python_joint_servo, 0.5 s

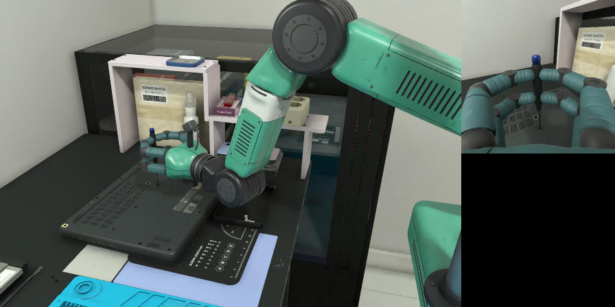R joints -76 64 100 12 -74 87, 285 698 908, 43 90 1, 90 -43 0, 5, tips 18 -11 130, 18 10 130, -18 10 130, -18 -11 130. Torso joints 758. Camera -444 314 1280, 87 24 -44, 27 -96 0
arm.servo_j([-1.326, 1.116, 1.741, 0.206, -1.299, 1.517])
arm.gripper.move(0.005)
arm.move_thumb(0.018, -0.011, 0.130)
arm.move_index(0.018, 0.010, 0.130)
arm.move_middle(-0.018, 0.010, 0.130)
arm.move_ring(-0.018, -0.011, 0.130)
torso.move(0.758)

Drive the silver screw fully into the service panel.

arm.servo_j([-1.490, 1.167, 1.561, 0.787, -1.271, 1.285])
arm.gripper.move(0.000)
arm.move_thumb(0.018, 0.000, 0.122)
arm.move_index(0.018, -0.009, 0.118)
arm.move_middle(-0.018, -0.009, 0.116)
arm.move_ring(-0.018, 0.010, 0.114)
